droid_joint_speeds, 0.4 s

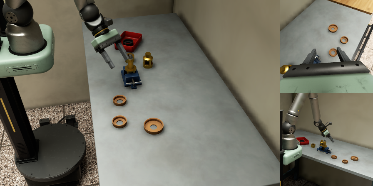R joints 22 19 2 143 -131 30 -21, 416 -229 176, 41 -55 -73, -79 -61 1, 70. Torso joints 551. Camera 306 -1209 833, 15 75 -64, 98 -20 0

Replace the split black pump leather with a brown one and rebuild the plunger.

[0.42, 0.10, -0.18, -0.22, -0.35, -0.16, 0.10, 0.36, 0.000]
